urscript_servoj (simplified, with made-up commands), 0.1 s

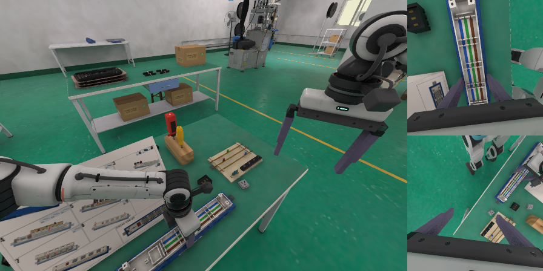R joints 151 71 -132 119 -67 96 -97, 350 -341 1107, 0 0 -100, 65 76 0, 128. L joints 84 9 -110 98 81 -72 -156, 362 -5 825, -1 2 -100, -92 -38 1, 68. Torso joints 404. Base. Camera 154 -21 1387, 77 -19 -61, -24 -97 0
right: servoj([2.6295, 1.2330, -2.2977, 2.0751, -1.1637, 1.6829, -1.6943])
right: rq_move(0)
left: servoj([1.4576, 0.1607, -1.9167, 1.7180, 1.4137, -1.2485, -2.7159])
left: rq_move(119)
set_torso([0.404])
set_base([0.000, 0.000, 0.0000])

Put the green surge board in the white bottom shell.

right: servoj([2.6182, 1.2270, -2.2995, 2.0727, -1.1686, 1.6706, -1.6903])
left: servoj([1.4618, 0.1617, -1.9130, 1.7196, 1.4182, -1.2521, -2.7173])
set_base([0.000, 0.000, -0.0002])
